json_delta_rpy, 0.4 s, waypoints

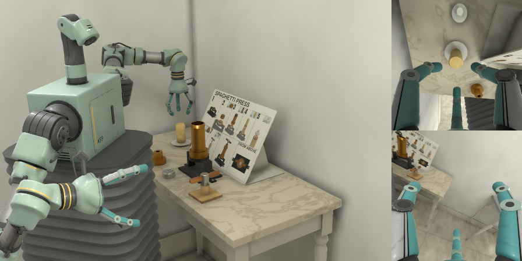R 325 -307 284, 60 77 -21, 78 -62 -5, 142, tips 0 -82 147, 71 41 147, -71 41 147. L 91 702 163, 0 -1 -100, 100 -9 0, 63, tips 0 39 146, 34 -20 146, -35 -20 146. Base. Camera 819 -1272 807, -30 90 -33, 95 30 -4

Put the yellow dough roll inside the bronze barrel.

{"right": {"position": {"x": 0.2, "y": -0.3, "z": -0.1}, "rotation": {"roll": 0.1, "pitch": 0.0, "yaw": 0.0}}, "left": {"position": {"x": -2.6, "y": 5.1, "z": -12.1}, "rotation": {"roll": 0.2, "pitch": 0.0, "yaw": 2.5}, "thumb": {"thumb_x": 0.0, "thumb_y": 0.1, "thumb_z": 0.0}, "index": {"index_x": 0.0, "index_y": 0.1, "index_z": 0.0}, "middle": {"middle_x": -0.5, "middle_y": 0.2, "middle_z": -0.1}}}
